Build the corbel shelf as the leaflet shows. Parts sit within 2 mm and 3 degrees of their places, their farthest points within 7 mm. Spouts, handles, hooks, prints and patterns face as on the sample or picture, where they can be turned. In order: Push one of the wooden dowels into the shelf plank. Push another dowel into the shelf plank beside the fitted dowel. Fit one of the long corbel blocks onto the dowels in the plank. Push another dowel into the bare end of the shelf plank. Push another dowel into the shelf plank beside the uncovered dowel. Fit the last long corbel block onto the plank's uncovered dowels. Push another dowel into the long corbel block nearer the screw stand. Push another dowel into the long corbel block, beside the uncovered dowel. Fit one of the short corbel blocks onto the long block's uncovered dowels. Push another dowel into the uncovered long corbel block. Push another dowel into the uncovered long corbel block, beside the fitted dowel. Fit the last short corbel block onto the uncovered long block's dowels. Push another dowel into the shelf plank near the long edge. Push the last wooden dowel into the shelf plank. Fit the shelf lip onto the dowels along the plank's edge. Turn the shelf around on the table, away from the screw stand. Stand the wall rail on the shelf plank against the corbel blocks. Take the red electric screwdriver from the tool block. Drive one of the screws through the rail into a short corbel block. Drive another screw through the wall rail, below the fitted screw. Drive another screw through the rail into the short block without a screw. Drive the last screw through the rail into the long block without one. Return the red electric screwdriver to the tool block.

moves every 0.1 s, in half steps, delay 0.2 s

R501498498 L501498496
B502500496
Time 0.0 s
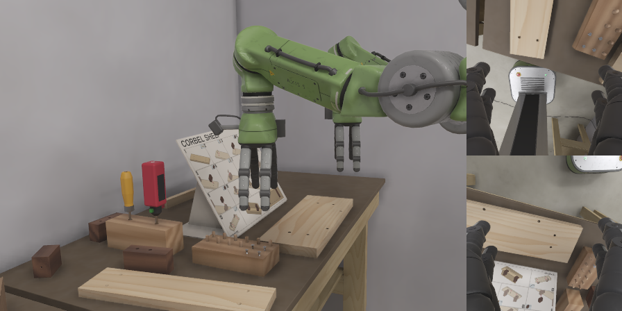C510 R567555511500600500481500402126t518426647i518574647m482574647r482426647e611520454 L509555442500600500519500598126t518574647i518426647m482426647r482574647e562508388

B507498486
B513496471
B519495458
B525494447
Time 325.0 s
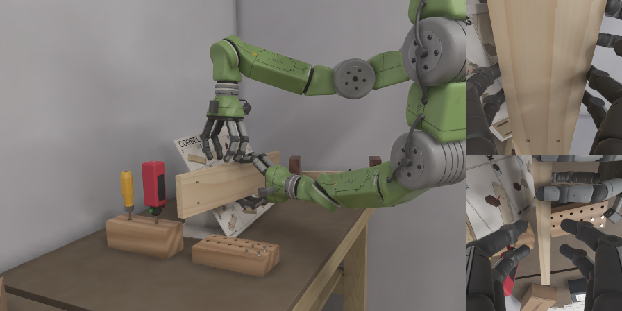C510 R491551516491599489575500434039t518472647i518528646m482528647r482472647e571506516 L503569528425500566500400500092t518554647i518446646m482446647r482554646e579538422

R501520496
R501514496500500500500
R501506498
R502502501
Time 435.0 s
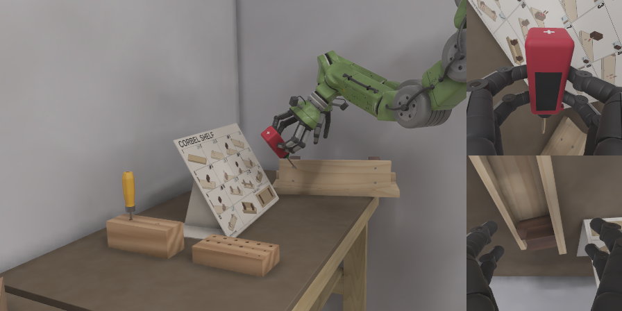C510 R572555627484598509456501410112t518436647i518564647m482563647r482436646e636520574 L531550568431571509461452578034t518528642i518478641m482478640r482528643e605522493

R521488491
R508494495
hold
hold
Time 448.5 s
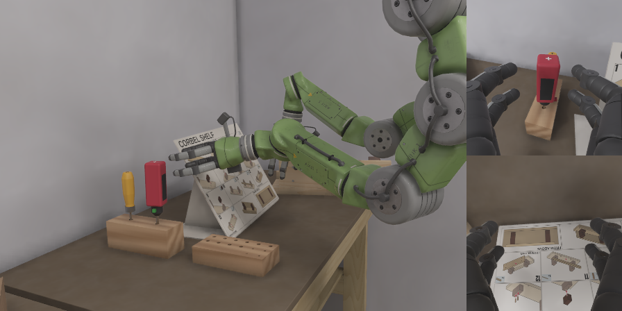C510 R535573575485598508456500410112t518436647i518564647m482563647r482436646e597543523 L467550500405520522523499597066t518541647i518459647m482459646r482541647e569552422

done
